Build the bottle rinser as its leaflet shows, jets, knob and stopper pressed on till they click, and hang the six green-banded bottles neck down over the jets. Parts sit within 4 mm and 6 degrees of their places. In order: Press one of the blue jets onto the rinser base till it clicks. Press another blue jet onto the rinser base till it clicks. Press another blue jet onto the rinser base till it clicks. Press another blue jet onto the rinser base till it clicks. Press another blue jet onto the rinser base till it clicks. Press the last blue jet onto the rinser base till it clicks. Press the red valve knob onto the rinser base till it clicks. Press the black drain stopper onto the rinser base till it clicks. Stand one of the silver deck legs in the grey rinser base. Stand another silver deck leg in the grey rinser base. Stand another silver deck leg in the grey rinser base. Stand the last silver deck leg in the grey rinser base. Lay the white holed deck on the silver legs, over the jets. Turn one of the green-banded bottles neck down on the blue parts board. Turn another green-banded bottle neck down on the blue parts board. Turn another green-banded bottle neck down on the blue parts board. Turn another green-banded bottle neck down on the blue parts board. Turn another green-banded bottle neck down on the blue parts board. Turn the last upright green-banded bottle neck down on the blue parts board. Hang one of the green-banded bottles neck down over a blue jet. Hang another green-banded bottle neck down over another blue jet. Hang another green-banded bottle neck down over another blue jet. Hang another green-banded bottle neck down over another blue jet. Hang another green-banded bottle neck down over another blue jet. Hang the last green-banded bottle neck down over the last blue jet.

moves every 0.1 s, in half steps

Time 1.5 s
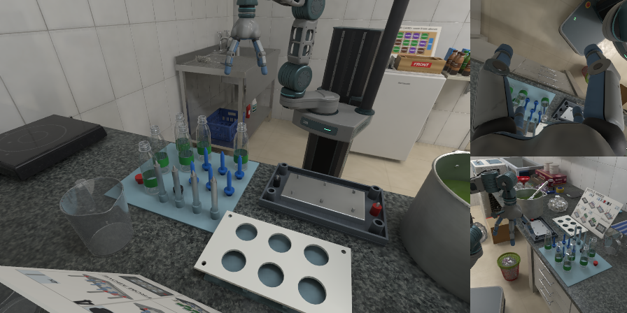C534 R509548483500600500572500431161t500407658i593500658m500593658r407500658e569499519

Rt500501500i499500500m500499500r501500500
R499494494t500512500i488500500m500488500r512500500
R498484486
R494488465500494500500t500511499i489500499m500489499r511500499
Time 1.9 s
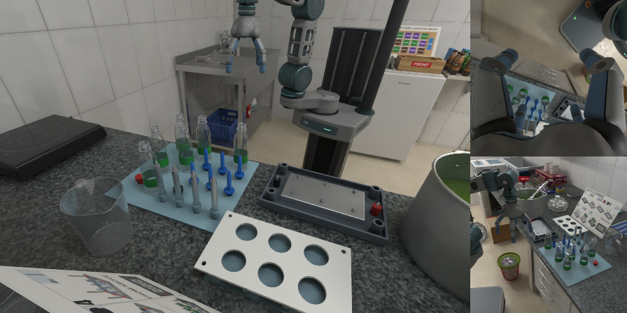C534 R508546481500600500573500431146t500418658i583500658m500583658r417500658e569499518

R489502441500486500500t500510499i490500499m500490499r510500499
R483514413500476500500t500511500i489500500m500489500r511500500
R481520394500464500500t500513500i488500500m500488500r512500500
R480522388500460500500t500513500i488500500m500488500r512500500
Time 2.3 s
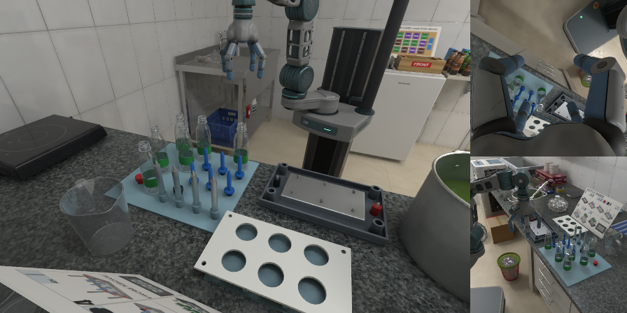C534 R505549463500600500585500448120t500432657i571500658m500570658r430500658e561500509

R481522394500462500500t500512500i488500500m500488500r512500500
R485518407498470502500t500512500i488500500m500488500r512500500
R486514423498478502500t500512500i488500500m500488500r512500500
R489510445498486500500t500512500i488500500m500488500r512500500
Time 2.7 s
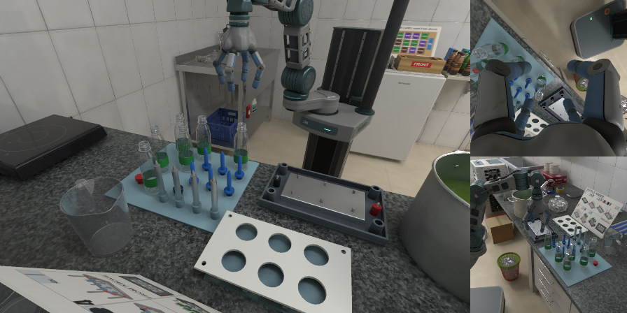C534 R502553445500600501594500465091t500447657i557500658m500557658r443500658e552503495

R494508465498492500500t500512500i488500500m500488500r512500500
R498506480t500512500i488500500m500488500r512500500
R499502492t500512500i488500500m500488500r512500500
R498502498t500512500i488500500m500488500r512500500
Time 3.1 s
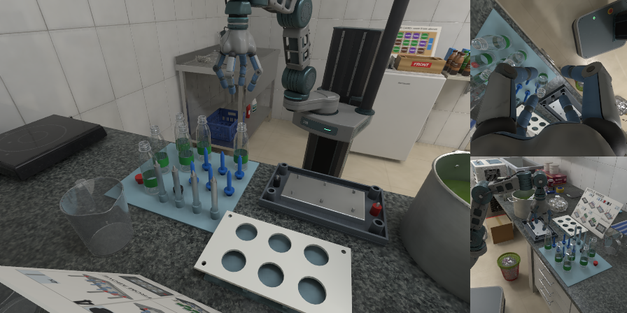C534 R501554441500600500595500468063t500462657i543500658m500543658r457500658e551504491

Rt500512500i487500500m500487500r513500500
Rt500512500i487500500m500487500r513500500
Rt500505500i487500500m500487500r513500500
Rt500505500i494500500m500494500r506500500
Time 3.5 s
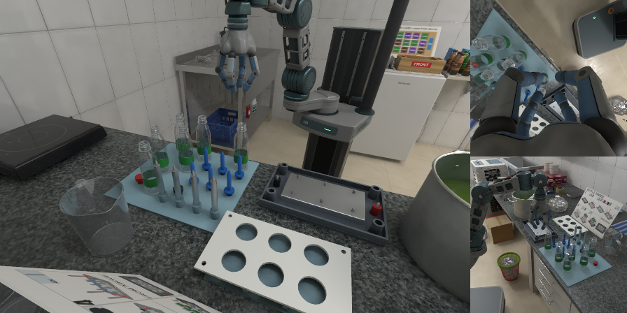C534 R501554441500600500595500467036t500473658i528500658m500528658r472500658e551504491

Rt500503500i494500500m500494500r506500500
Rt500505499i494500498m500494498r506500498
R500498498t500501499i498500499m500498499r502500499
R497494490t500506497i490500496m500490496r510500496
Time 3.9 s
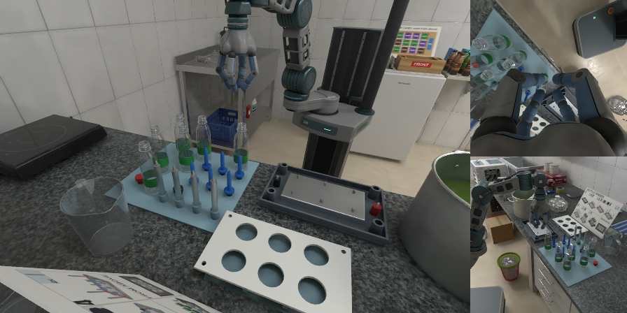C534 R501554440500600500595500467027t500477657i523500657m500523657r477500657e551504490

R494494481t500499501i500500501m500500501r500500501
R487514461500496500500
R481536444500492500500
R477556424500488500500
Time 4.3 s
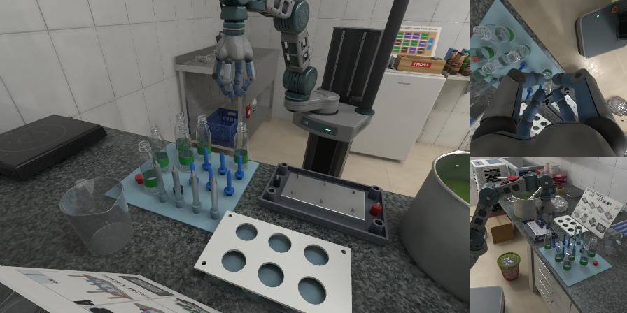C534 R498558431500600500596500471027t500477658i523500657m500523657r477500657e547507484

R473566411500486500500
R470574407500484502500
R471580411498484502500
R475584430498488500500
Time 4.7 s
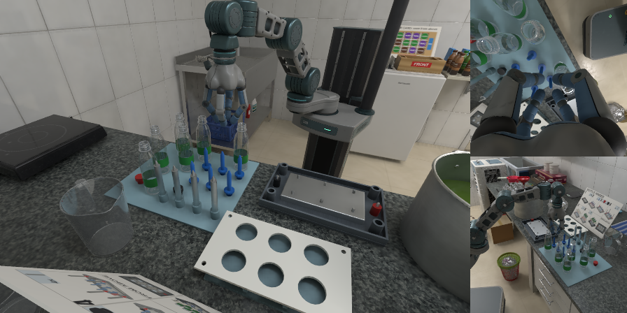C534 R492574413500600501598500482028t500476658i523500658m500523658r477500658e539519468

R484582450498490500500
R490572471e497518478
R494560487e501506492
R497542494
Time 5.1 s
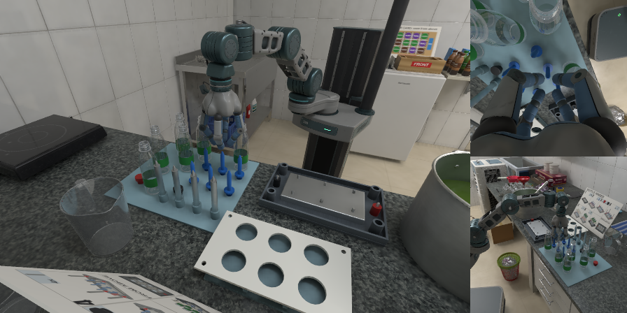C534 R490588407501600500599500485028t500476658i523500658m500523658r477500658e537526461

R498526500
R498512502
R502506500
hold
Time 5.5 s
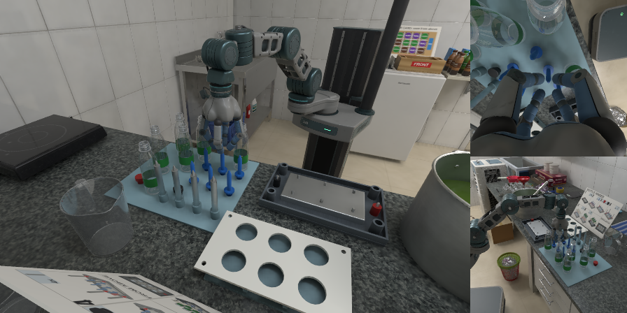C534 R490591407500600500599500485028t500476658i523500658m500523658r477500658e537525462

hold
R500500500
R500510500
R502522498
R502534498
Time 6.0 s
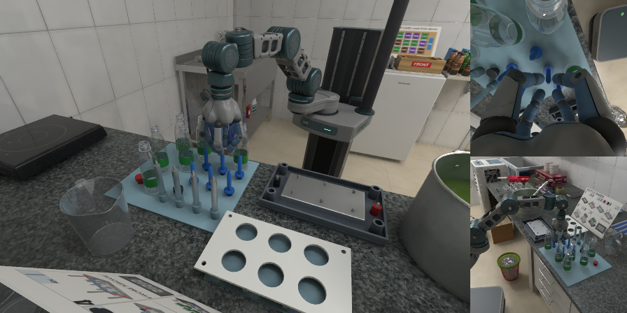C534 R490593407500600500599500485028t500476658i523500658m500523658r477500658e537526462

R500540498
R500536500
R500524502t500506500i495500500m500495500r505500500
R500512500
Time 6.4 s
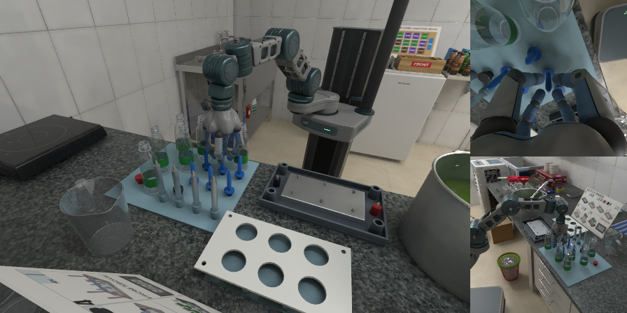C534 R490600407500600500599500485026t500477658i522500658m500522658r478500658e537527461

Rt500506500i494500500m500494500r506500500
R500500500t500506500i494500500m500494500r506500500
Rt500506500i495500500m500494500r506500500
Rt500506500i494500500m500494500r506500500
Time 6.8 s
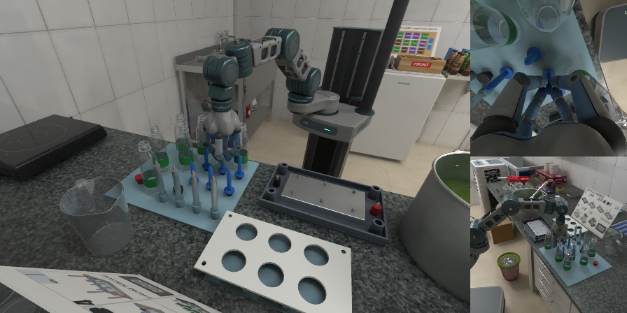C534 R490601407500600500599500485011t500485658i516500658m500515658r485500658e537527461

Rt500501500i494500500m500499500r506500500
Rt500506497i492500496m500491496r508500496
Rt500515490i479500486m500478486r521500486
Rt500523485i467500476m500466476r532500476
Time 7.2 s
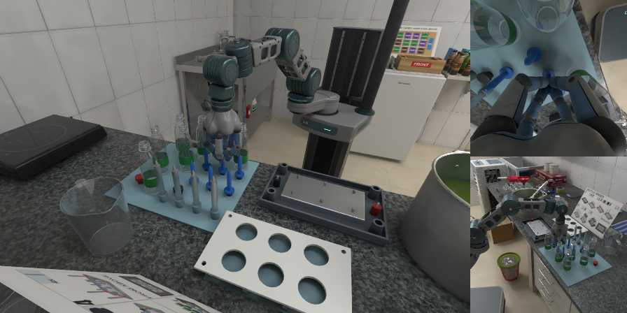C534 R490601407500600500599500485008t500487658i514500658m500514658r487500658e537527461

R500498500t500524484i465500473m500465473r534500473
R500486500i466500474r534500474
R500470500r533500475
R500448502m500466474
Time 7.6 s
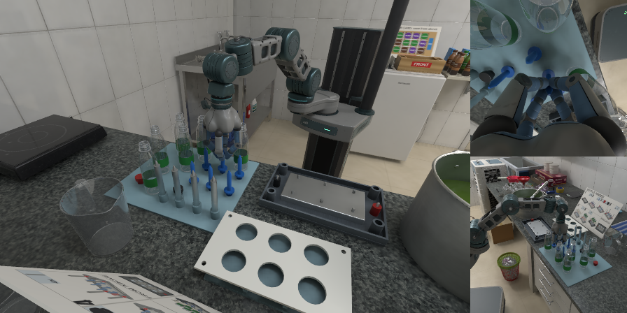C534 R490598407500600500599500485006t500488657i513500657m500513657r488500657e537526461

R504430501500504500500
R516416500500510500500
R530412496500514500500e531476488
R551428488502516500500e552470480
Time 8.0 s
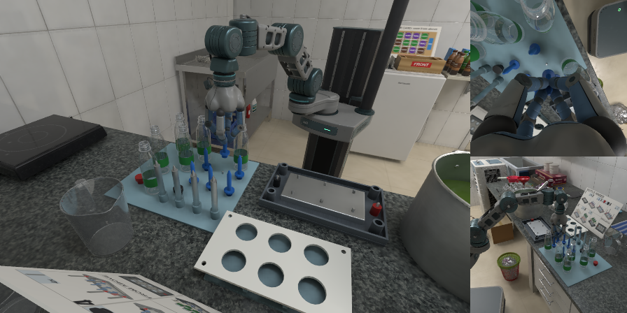C534 R493581407500600499598500479006t500488657i513500657m500513657r488500657e541522461

R572452477502518500500e558470481
R591470471502522500500e554472495
R601478471500526500500e553474502
R613476468500530500500e560476497
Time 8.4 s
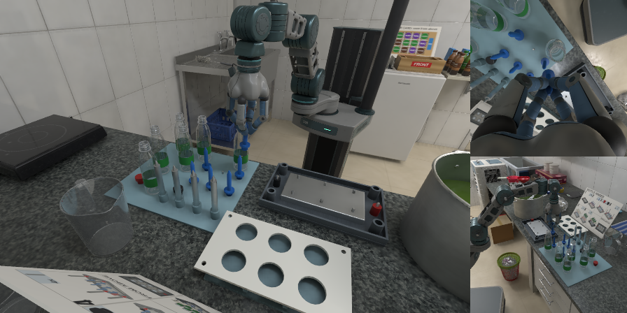C534 R510573401499600500593500464006t500488657i513500657m500513657r488500657e552516460

R622474459500534500500e573474485
R622474459502534500500e584474478
R618474461502534498500e590474475
R618476461502532498500e590478479
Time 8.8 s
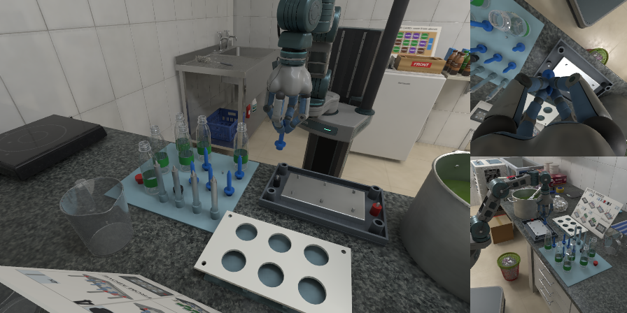C534 R535567393500600500582500442006t500488657i513500657m500513657r488500657e568511456

R622474461500534500500e577484486
R622470461500534500500
R618470461500532500500
R612472460500526500500
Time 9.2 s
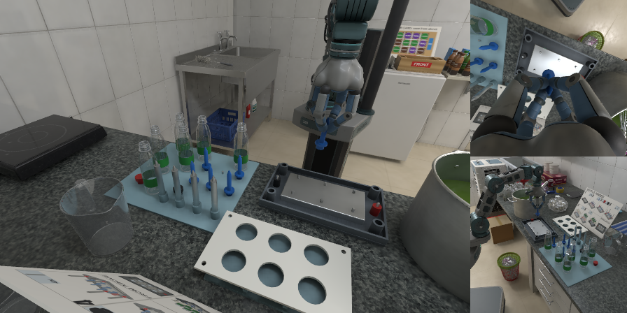C534 R560562385500600500566500425006t500488657i513500657m500513657r488500657e583509452

R604474463500522500500
R587480471500518500500
R572486477500512500500
R552488483500508498500
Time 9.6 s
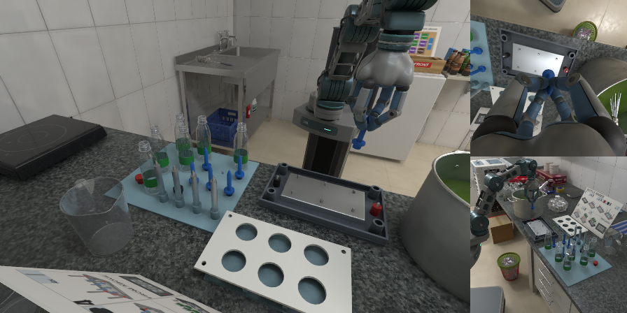C534 R579557378499600500555500417006t500488657i513500657m500513657r488500657e592510447

R535492488
R519498494500502500500t500522486
hold
R502502500
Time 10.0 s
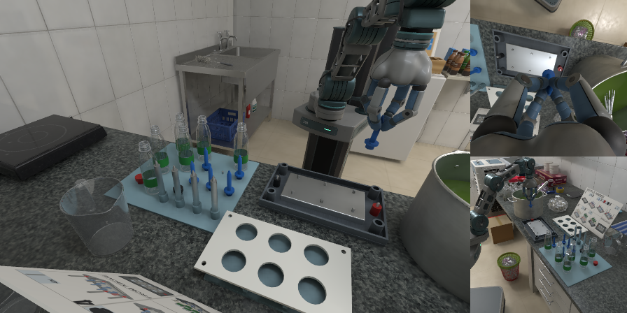C534 R585556376499600500553500415006t500488657i513500657m500513657r488500657e594511445

R500500500500500498500
hold
hold
hold
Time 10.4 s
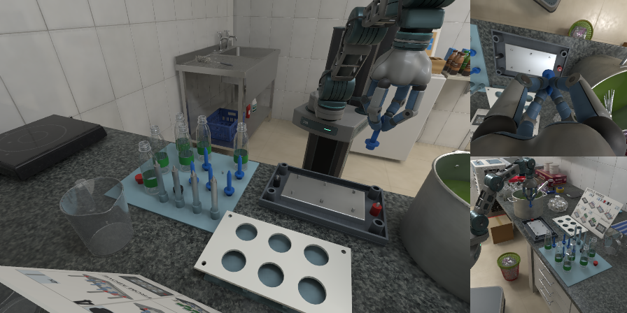C534 R585556376500600500553500415006t500488657i513500657m500513657r488500657e594512445

B502500496
B507500485
B513500469
R492502499 B520499453
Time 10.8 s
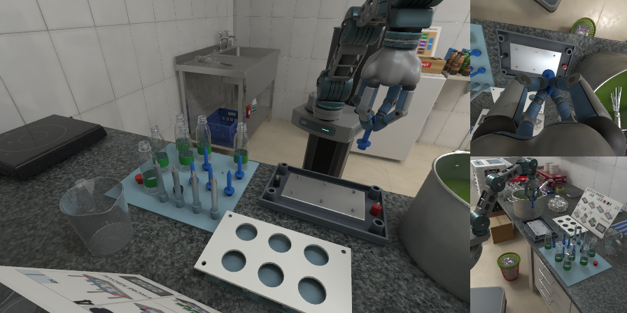C534 R576556376500600500550500413006t500488657i513500657m500513657r488500657e588511444

B525499442
B528498435
B530498431
R498498502 B531498431
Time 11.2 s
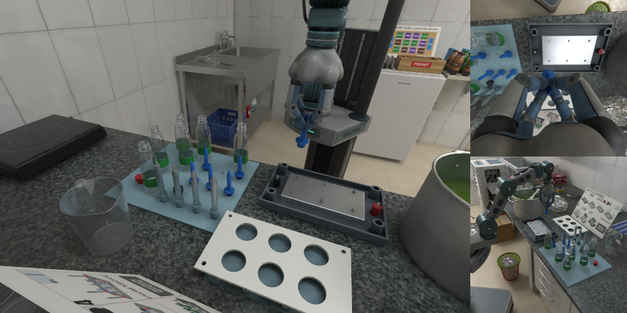C534 R536556379500600500532500405006t500488657i513500657m500513657r488500657e562512444

B531498434
B528498438
B524499448
B518499461
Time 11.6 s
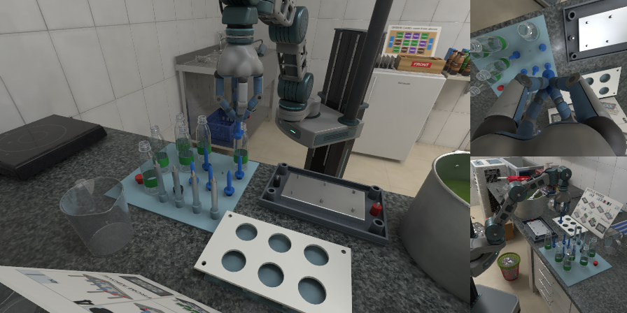C534 R498556390500600500513500401006t500488657i513500657m500513657r488500657e536512448

R506500497 B512499474
B506500489
R504498498 B507500500
B518500505
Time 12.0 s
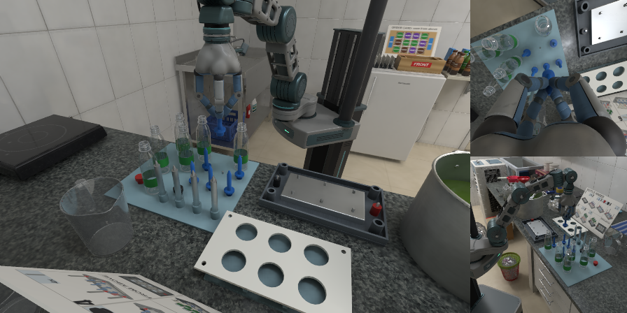C534 R490556392500600500509500400006t500488657i513500657m500513657r488500657e529512449

B532500506
R492504501 B544500507
B553500509
B558500511
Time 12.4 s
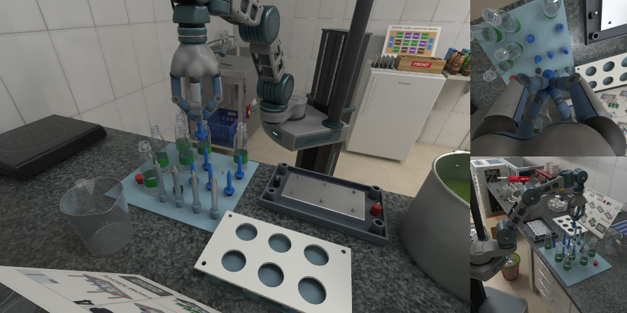C534 R475556384500600500511500401006t500488657i513500657m500513657r488500657e514512442

B559501511
B556501511
B550500508
B541500505
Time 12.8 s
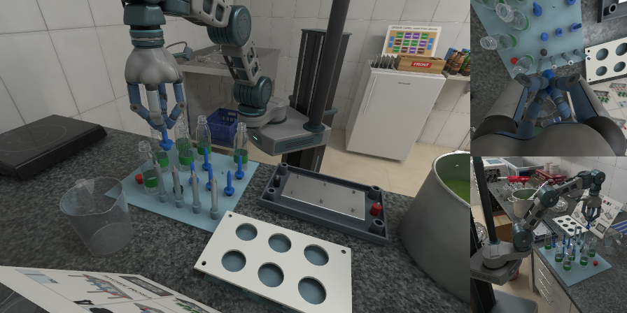C534 R456556372500600500514500401006t500488657i513500657m500513657r488500657e493512431

B528500505
B514500504
B504500504
R502498502t500521487i465500473m500465474r534500474 B500500511
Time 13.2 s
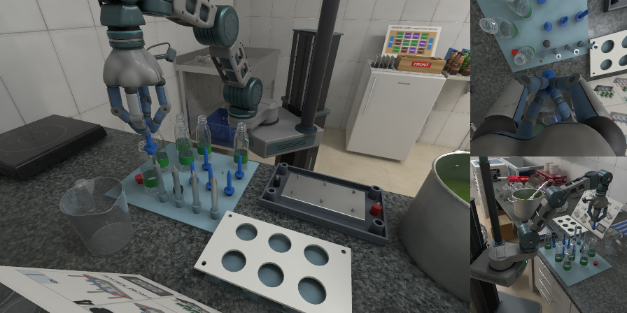C534 R451556368500600500515500401006t500488657i513500657m500513657r488500657e487512427

B500500523
R502500498 B500500536
B501500546
R504500500 B501500555
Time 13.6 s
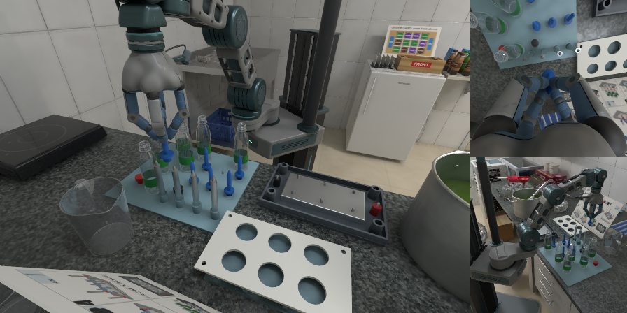C534 R464556359500600500525500403006t500488657i513500657m500513657r488500657e494512421

B501500562
B501500569
R502498500 B502500574
B502500577
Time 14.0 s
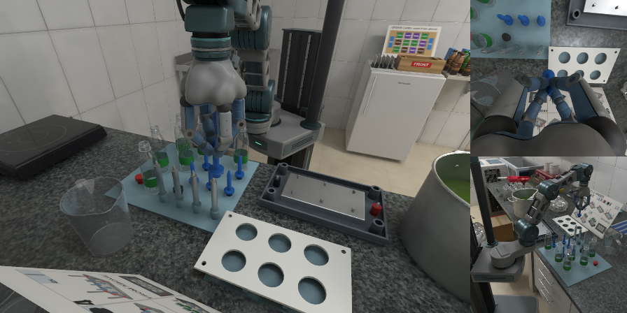C534 R495556345500600500544500410006t500488657i513500657m500513657r488500657e511512413

B502500577
B502500577
B502500574
B502500570
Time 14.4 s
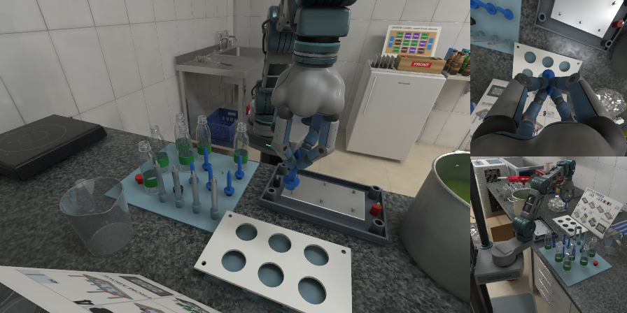C534 R531556338500600500564500423006t500488657i513500657m500513657r488500657e532512407

B502500564
B502500557
B501500547
R498500500 B501500537
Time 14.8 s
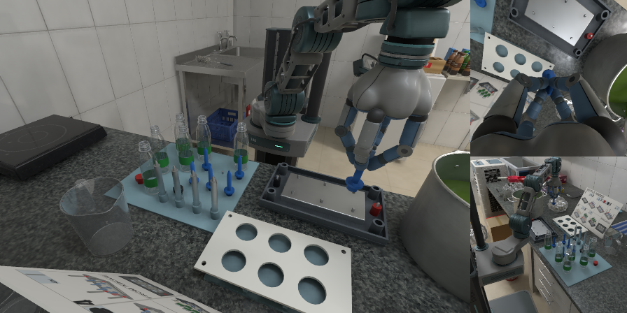C534 R560556338500600500576500436006t500488657i513500657m500513657r488500657e548512406

B501500526
R496500499 B500500515
R494500499
hold
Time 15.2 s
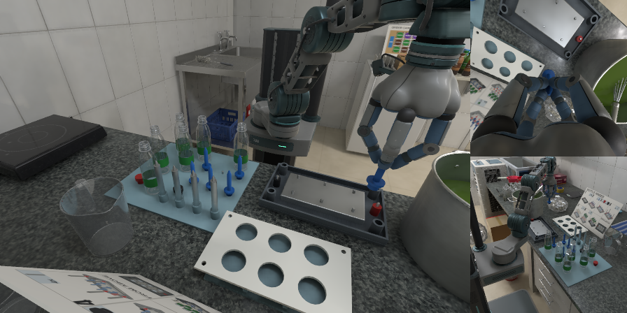C534 R568556339500600500580500440006t500488657i513500657m500513657r488500657e553512406

hold
hold
hold
R503498508
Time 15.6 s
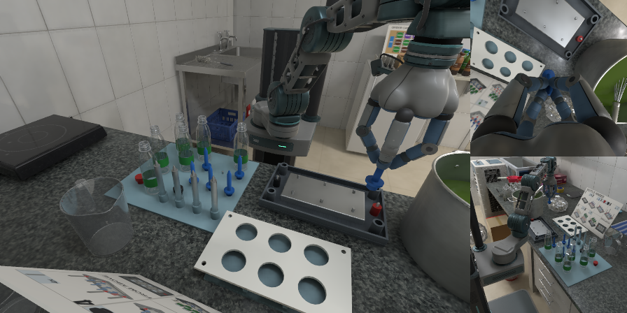C534 R567556339500600500580500440006t500488657i513500657m500513657r488500657e552512406

R508500515500502500500
R516522528500504500500
R521550540500508500500
R527576553500512500500
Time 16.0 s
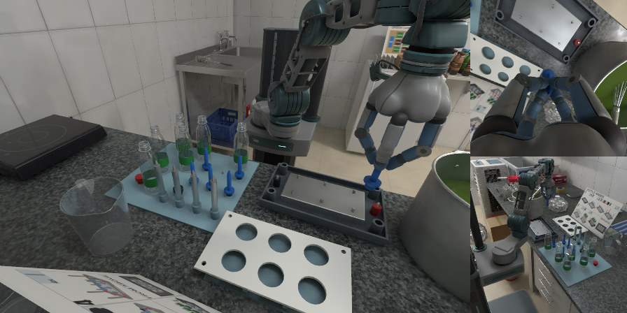C534 R570562344500600500578500437006t500488657i513500657m500513657r488500657e553507413

R532586563500514500500
R532586565500514500500
R529580557500512500500
R521572542
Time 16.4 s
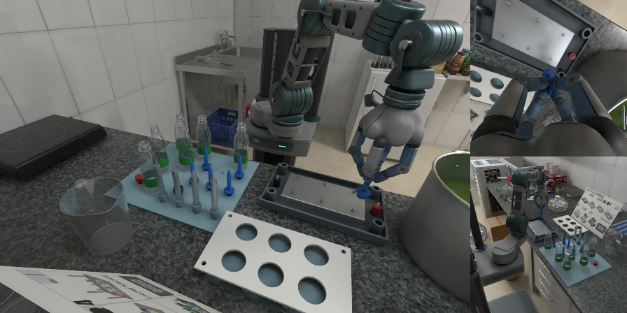C534 R577579356500600499571500430006t500488657i513500657m500513657r488500657e554503424

R511562525
R505544511
R500528504
R500514500
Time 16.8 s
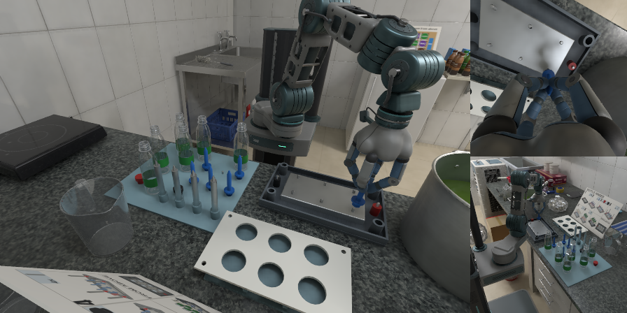C534 R578590360500600500571500429006t500488657i513500657m500513657r488500657e555503425

R498508500500502500500
hold
R498500500
hold
hold
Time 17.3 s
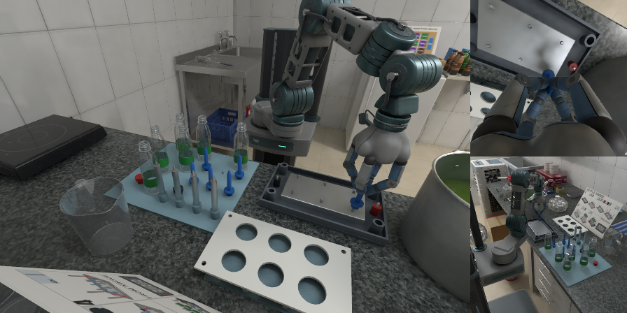C534 R578591359500600500570500429006t500488657i513500657m500513657r488500657e555503424

R498500502498500498500
R497504504494500497500
R495508507494500497500
R497508504
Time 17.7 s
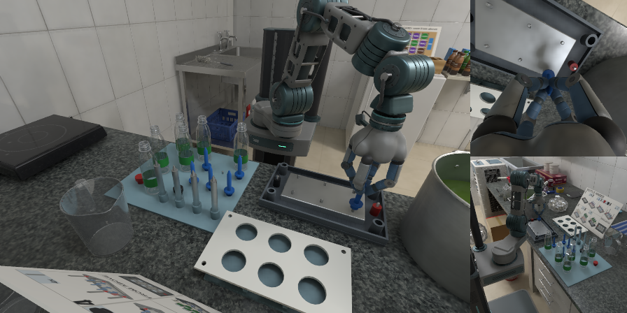C534 R577591360501600496570496429006t500488657i513500657m500513657r488500657e553502426

R500510500
R500512500
R500512500t500520488i465500472m501465473
R500512500
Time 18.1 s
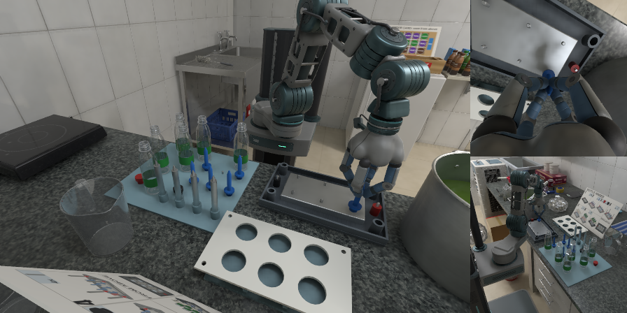C534 R577594360502600496570496429006t500488657i513500657m500513657r488500657e554502426

R500512500
R500512500
R500514502
R500518500
